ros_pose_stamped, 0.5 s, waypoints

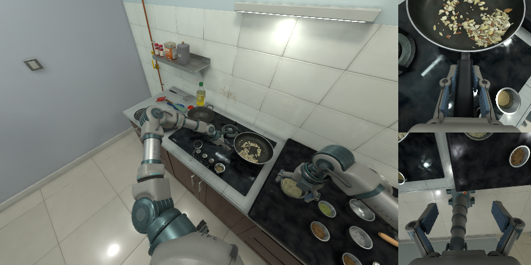R 448 -66 1163, 0 0 -100, 0 -100 0, 96. L 574 297 981, 45 -48 -75, -72 -70 1, 26. Base. Camera 60 59 1700, 48 47 -74, 70 -71 0
right_pose: {position: {x: 0.4484, y: -0.0664, z: 1.1634}, orientation: {x: 1.000, y: 0.000, z: -0.001, w: 0.000}}
right_gripper: {position: 0.0960}
left_pose: {position: {x: 0.5739, y: 0.2970, z: 0.9812}, orientation: {x: 0.863, y: -0.363, z: 0.321, w: 0.141}}
left_gripper: {position: 0.0262}
base: {forward: 0.0000, left: 0.0000, turn_left: 0.000}

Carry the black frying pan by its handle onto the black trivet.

right_pose: {position: {x: 0.4473, y: -0.0665, z: 1.1638}, orientation: {x: 1.000, y: 0.000, z: 0.000, w: 0.000}}
left_pose: {position: {x: 0.5617, y: 0.3441, z: 1.0822}, orientation: {x: 0.856, y: -0.359, z: 0.343, w: 0.145}}
left_gripper: {position: 0.0000}
